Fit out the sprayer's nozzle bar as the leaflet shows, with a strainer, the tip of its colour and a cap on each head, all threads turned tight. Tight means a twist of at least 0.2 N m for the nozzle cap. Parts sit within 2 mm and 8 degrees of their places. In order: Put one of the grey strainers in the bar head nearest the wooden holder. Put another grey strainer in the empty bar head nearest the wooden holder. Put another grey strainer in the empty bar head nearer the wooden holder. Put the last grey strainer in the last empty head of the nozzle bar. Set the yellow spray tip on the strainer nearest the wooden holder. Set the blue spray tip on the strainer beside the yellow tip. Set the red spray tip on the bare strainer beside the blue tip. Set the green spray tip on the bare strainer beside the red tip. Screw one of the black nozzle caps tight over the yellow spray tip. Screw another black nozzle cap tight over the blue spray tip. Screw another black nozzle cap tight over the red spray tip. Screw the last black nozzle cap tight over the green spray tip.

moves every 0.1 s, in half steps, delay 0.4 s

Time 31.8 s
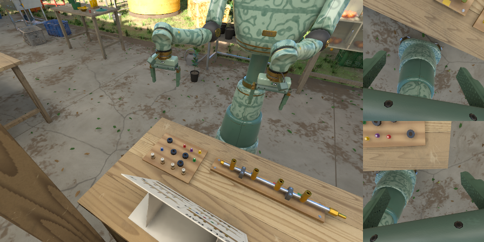C542 R482615445499600500406499533110e537571492 L589619406501600500405501532110e643568452

hold
B501497498
B502491494
B505482488
B507472482
B509463476
L493500501 B510457471
B511452468
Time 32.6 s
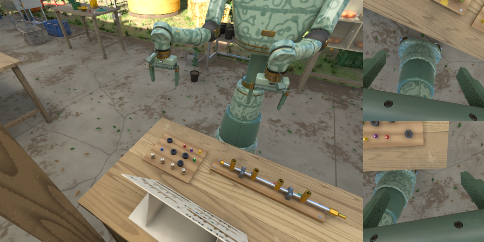C542 R479614447499600501406499534110e535571492 L586619406500600500406500533110e641568452

B512448466
R501498501 B513445464
B513444463
B513445464
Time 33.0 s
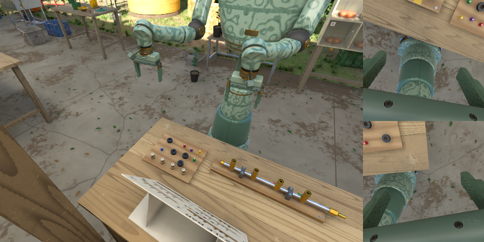C542 R458615459499600501409499541110e519571499 L560619410501600500409501540110e622568452

B512449467
B511453469
B510459473
B508466478
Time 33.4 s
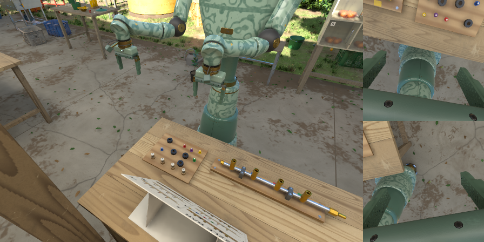C542 R429615479500600501414499551110e495571512 L526619419501600500413501550110e592568454

B506474483
B504483489
B502493495
hold
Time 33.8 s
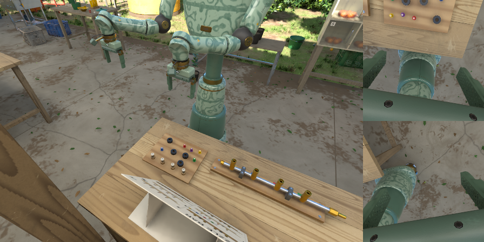C542 R408615498500600500419500558110e475571525 L499619430501600500418501557110e567568459

hold
hold
hold
hold
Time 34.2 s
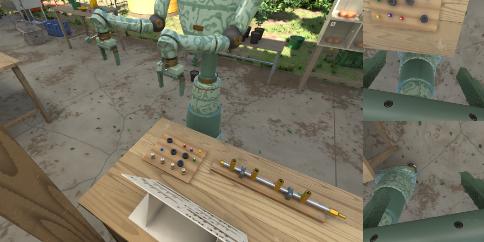C542 R401615504500600500420500560110e468571531 L490619434501600500420501560110e557568461

hold
R503498500
hold
hold
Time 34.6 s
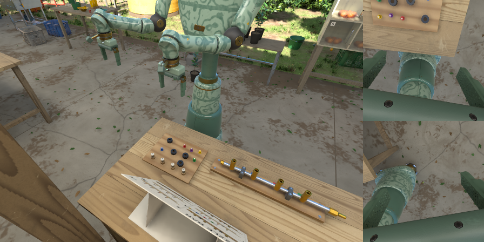C542 R402615504500600501420499560110e468571531 L491619433501600500420501560110e557568461

R492480506494500503500
R483458511489500506500
R473436516484500510500
R466418520480500514500e477500528
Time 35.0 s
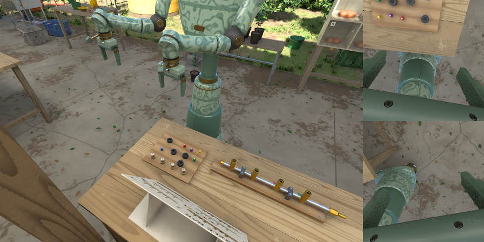C542 R402615504500600501420499560110e468571531 L491619433501600500420501560110e557568461

R462406521479500516500e469496534
R459404521479500516500e463492531
R456402521479500516500e459488527
R458402523479500516500e456484527
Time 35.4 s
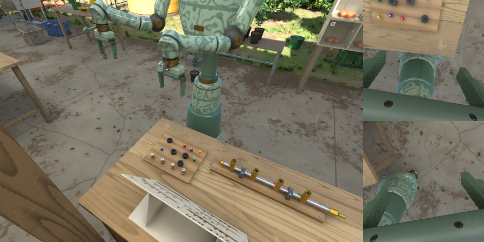C542 R397604506494599492420500560110e467571533 L491619433501600500420501560110e557568461

R460406520479500516500e459482521
R463414520480500517500e465482516
R472432517483500514500
R480452511487502510500
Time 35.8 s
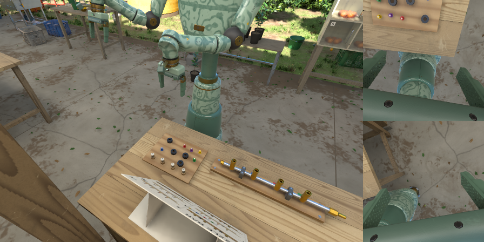C542 R388583511482595476420500560110e459569540 L491619433501600500420501560110e557568461

R490476504
R497492500499500501500
hold
hold
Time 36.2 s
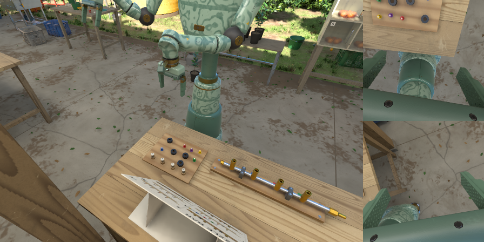C542 R381567515472589463420500560110e452566544 L491619433501600500420501560110e557568461

hold
Le510496473
L499498501e520490443
Le521484431
Le520476429
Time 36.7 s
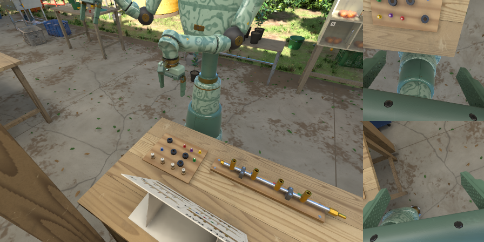C542 R381565515471588462420500561110e450565543 L491619433501600500420501560110e557568461

Le514468429
L501500501e510462431
Le505458435
L501500501e500454438
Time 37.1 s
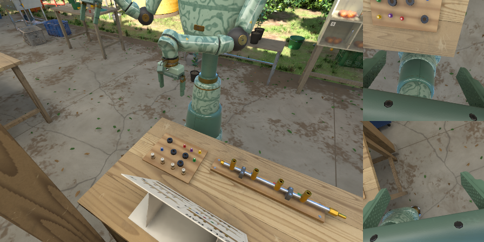C542 R381565515471588462420500561110e450565544 L491618433501600500420501560110e560566452

L501500501501502501500e496450442
Le491446446
Le486444452
L503500500501500499500e484452465
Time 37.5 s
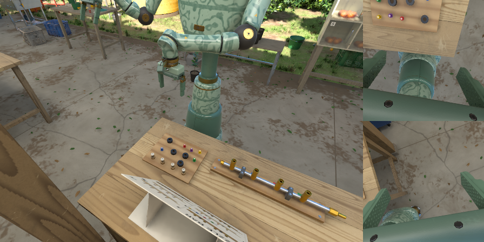C542 R381565515471588462420500561110e450565543 L491619433501600499420501559110e562559438

hold
hold
hold
L503498500
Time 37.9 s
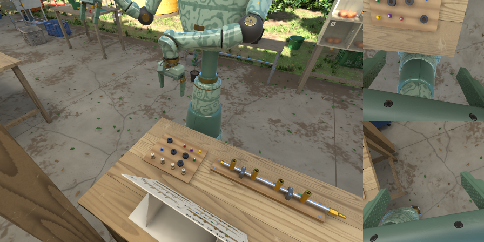C542 R381565515471588462420500561110e450565543 L491619433500600499420501560110e561548426

R501500501
R501504501 L500498500
R500506500e503506489 Le500502497
R500508500e501510484 Le500506494
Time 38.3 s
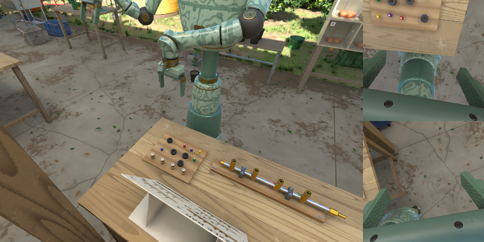C542 R381565515471588462420500561110e450565543 L491619433501600500420501560110e559545424

R501510499e501512487
R501512499e501514490 Le500508494
R501514501e501516490 Le501508493
R501518501e501518490 Le501510493
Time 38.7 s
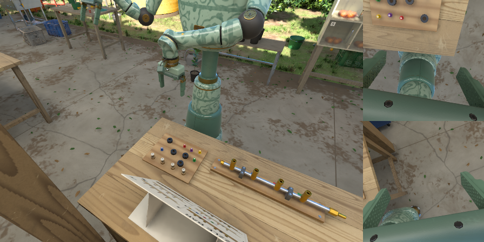C542 R380566515471588462420500561110e451565542 L491619433501600500420501560110e560545424

R500520500e501520490 Le501512493
R500522500e500522492 Le500512492
R500524500e500524492 Le501512490
R501526501e501526490 Le501514490
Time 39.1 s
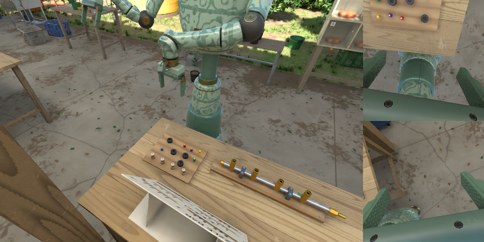C542 R381570515471588462420500561110e451569539 L491618433501600500420500560110e560547422

R501528501e501528490 Le501516490
R500530500e500530492 L501498501e500516489
R501532499e500532492 Le500516489
R500534500e500534492 Le499516487
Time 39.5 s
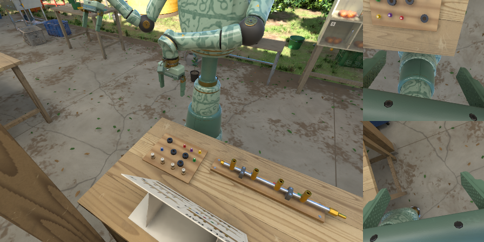C542 R381575515471588462420500561110e451575537 L491619433501600500420501560110e560550420

R500536500e500536492 Le499518487
R501538501e500538492 Le499518487
R501538501e501538493 Le499518487
R500538500e500538492 Le499516487
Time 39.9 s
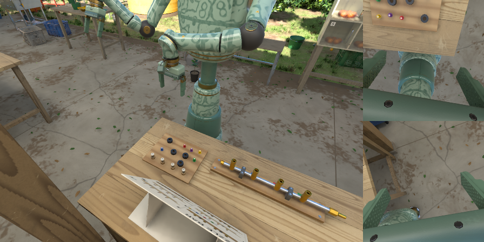C542 R381582515471588462420500561110e452580536 L491618433501600500420500560110e560553418

R500540500e501540490 L501498499e499516487
R500544500e503540489 Le497518489
R501544501e504540487 Le497516489
R501544501e504540484 L501500501e496514487
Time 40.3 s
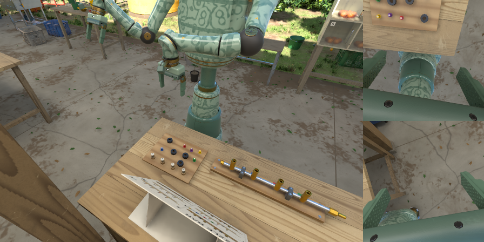C542 R381590515471588462420500561110e452588534 L491618433501600500420500560110e560557416

R500544500e503540486 Le496514487
R500546500e503540486 Le496516490
R501544501e501542493 Le496514490
R501540501e500542497 Le496514490
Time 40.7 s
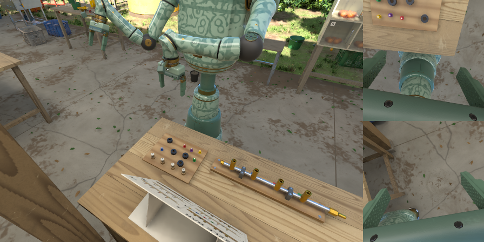C542 R381601515471588462420500561110e453598530 L491618433501600500420500560110e560561412

R500538500e499542499 Le496512490
R500540500e499542499 L501500501e496512490
R500540500e497544506 Le496512490
R501540501e497546511 Le494512492
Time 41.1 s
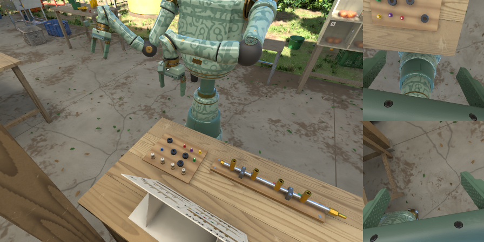C542 R381609515471588462420500561110e453605528 L491618433501600500420500560110e559563411

R501540501e497548514 Le494512492
R500540500e497548514 Le494512492
R500538500e496546516 L501500499e494510492
R500540500e496546513 Le494510492
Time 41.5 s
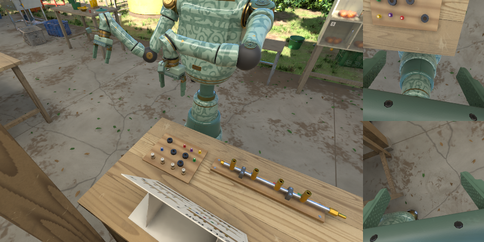C542 R380618515471588462420500561110e453614529 L491618433500600500420500560110e558566408

R501540501e496548513 L501500501e494510492
R501542501e496548513 L501500501499500499500e493510493
R500542500e496548516 Le493510493
R500542500e496546513 Le496510493
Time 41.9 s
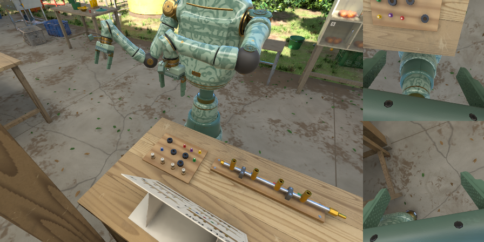C542 R380627515471588462420500561110e452624532 L491618433500600500420500560110e557569406

R501540501e497546511 Le496510493
R503540500e496546510 Le496510493
R500540500e494546514 Le496510493
R500538500e493544516 Le497510494
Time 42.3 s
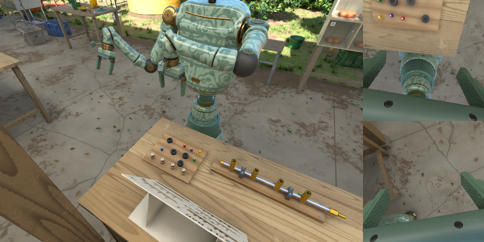C542 R380637515471588462420500561110e451637535 L491618433501600500420501560110e556571404

R501534501e492542514 L501500501e497510494
R501534501e492542514 Le497510494
R500532500e489542517 Le496510496
R500530500e490538516 L500500500e496510496
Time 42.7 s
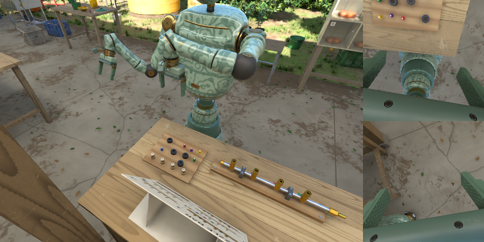C542 R380645515471588462420500561110e450645537 L491618433501600500420501560110e555573403

R501528501e496534510 L500502500e497508497
R501526501e497530506 Le497506497
R501526501e499526504 Le497506497
R500524500e499524504 Le497506497
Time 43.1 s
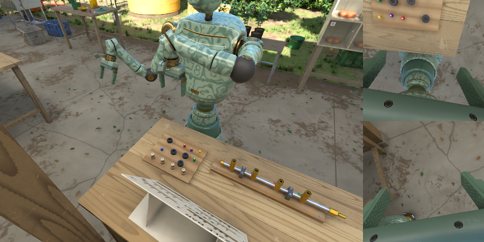C542 R381652515471588462421500561110e448654540 L491618433501600500420501560110e554575402

R500520500e497522503 Le499506499
R501518501e497520503 Le499506499
R501516501e499518504
R500512500e499514501
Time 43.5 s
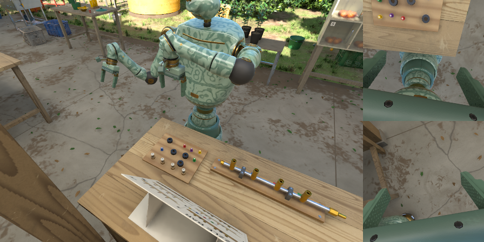C542 R381658515471588462420500561110e447661542 L491618433501600500420501560110e554577402

R500510500e499512501 L500502500
R501508501e500508500
R501506501e500506500
Re500504500
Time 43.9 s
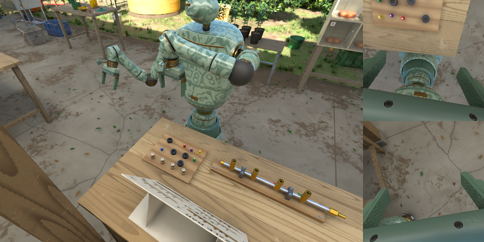C542 R381662515471588462420500561110e447665543 L491618433501600500420501560110e553577401

hold
hold
L496516490500500500460
L487536479500498500460
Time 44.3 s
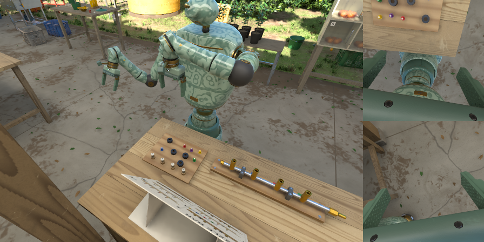C542 R381664515471588462420500561110e447667543 L491619433501600500420501560110e553578401

L476558465501496501460
L467574456501496501460
L466582452499496501460e484576496
L464584451499494501487
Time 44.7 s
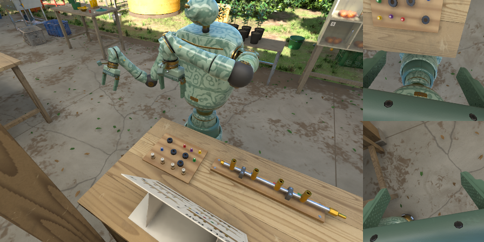C542 R381663515471588462420500561110e447667544 L490622431501600500419501559080e553581400

L464586448
L464586448499496501500
L463586449499494501500
L463586449e480570520
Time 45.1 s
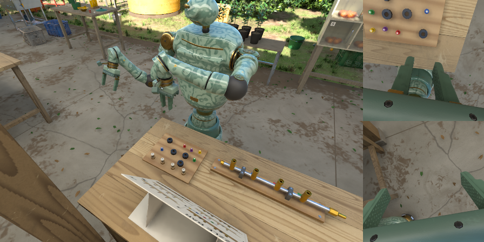C542 R381664515471588462420500561110e447667544 L484637422501600500418500557028e551592399

L463586449500496503500
L466586449499494501500
L467582451499494501500
L466576455499496501500
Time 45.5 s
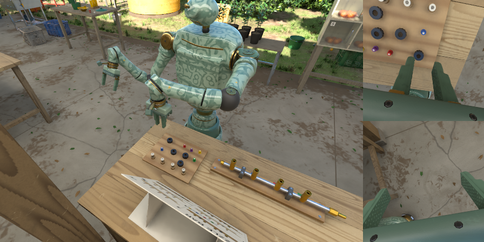C542 R381664515471588462420500561110e447667544 L476656411501600501416501554028e547606401

L473560465
L484540476497498503500
L493518487
hold
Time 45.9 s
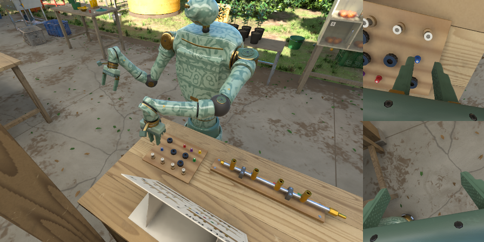C542 R381664515471588462420500561110e447667543 L469674400501600501414500551028e541618407

hold
hold
L500500500
hold
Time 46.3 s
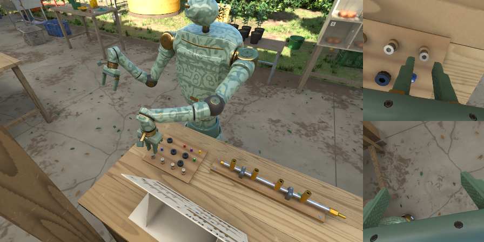C542 R381664515471588462420500561110e447667543 L466681396500600500413500550028e536622412

L500508500
L499518499
L499526499
L500524500
L501518501
L500512500
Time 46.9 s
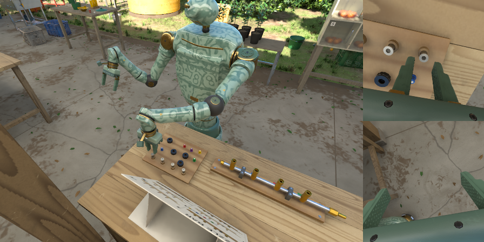C542 R381664515471588462420500561110e447667543 L466682396500600500413500550028e536622412

hold
hold
L501498501
L501498501500498500484
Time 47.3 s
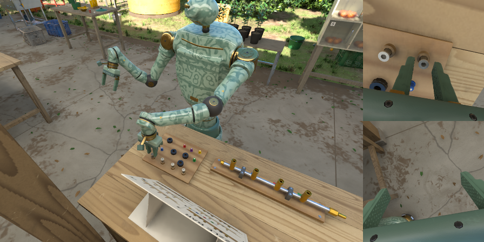C542 R381664515471588462420500561110e447667543 L466687395500600500413500550028e535625414

hold
hold
hold
hold
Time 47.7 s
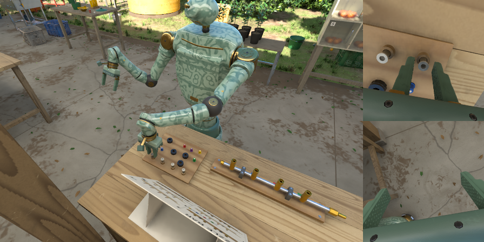C542 R381664515471588462420500561110e447667543 L465688395500600500413500550028e535625414

hold
L500480500
L503460500
L514438497
L528422494
L552418487
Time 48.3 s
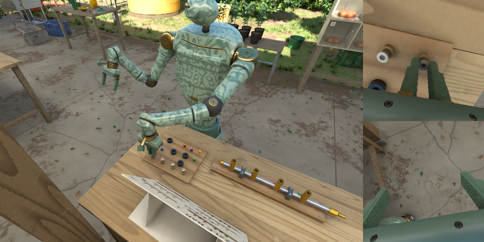C542 R381664515471588462420500561110e447667543 L466688395500600500413500549015e535625414

L572426484
L589442481
L598454478
L605472477
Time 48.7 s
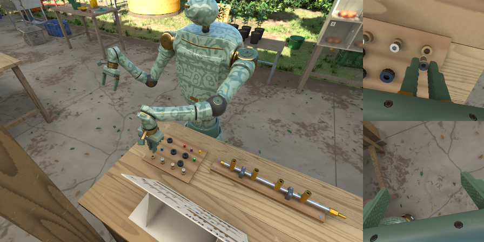C542 R381664515471588462420500561110e447667543 L468676395500600500413500549015e539620409

L607484477
L609494478
L607498477
L609500476
